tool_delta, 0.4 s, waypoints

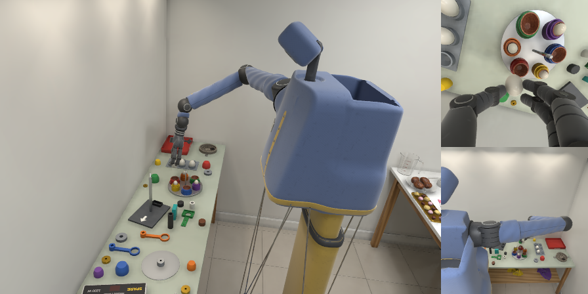R -211 1043 1800, -16 97 -16, 28 -11 -95, 28, tips 0 -27 176, 15 24 178, -15 23 177. Base. Camera 1979, 4 46 89, 100 -8 0

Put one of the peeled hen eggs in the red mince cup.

R506520540499500500485t500503499i500497499m500500500 B500500500
